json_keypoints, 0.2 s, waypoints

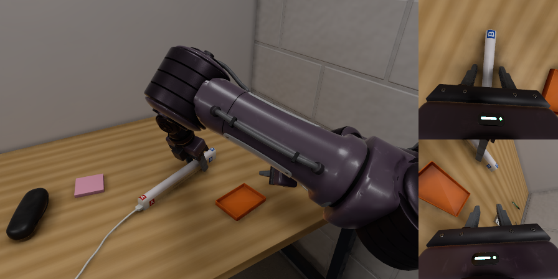R 470 176 93, 80 2 -60, 57 -35 74, 38. L 630 316 21, 22 -34 -91, -84 -54 0, 50. Camera -73 512 541, 81 -27 -51, -32 -95 -1
{"right": {"points": [374.2, 173.2, 165.3, 453.5, 186.3, 71.7, 486.4, 166.1, 114.4]}, "left": {"points": [604.3, 357.1, 130.3, 601.0, 297.1, 20.7, 659.9, 334.8, 20.6]}}

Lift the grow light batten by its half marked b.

{"right": {"points": [373.6, 173.7, 165.9, 452.8, 187.0, 72.3, 485.6, 166.0, 114.7]}, "left": {"points": [603.8, 357.6, 127.6, 618.2, 308.7, 17.9, 643.1, 325.2, 17.9]}}
